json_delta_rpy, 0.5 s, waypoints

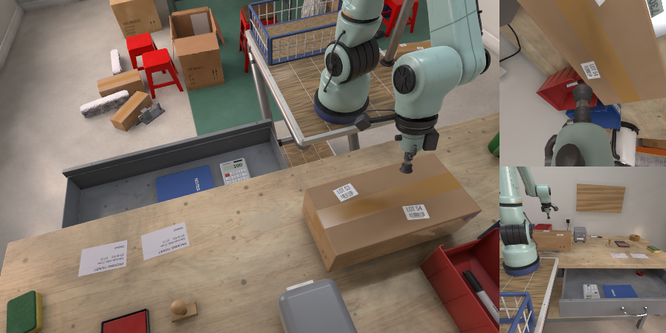R 650 -132 409, 35 -2 -94, -87 36 -33, 40. Camera 913 -503 926, -58 10 -81, 26 96 -7

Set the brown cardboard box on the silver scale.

{"arm": {"position": {"x": 0.7, "y": 0.6, "z": 19.0}, "rotation": {"roll": -0.1, "pitch": -2.8, "yaw": 0.0}}}
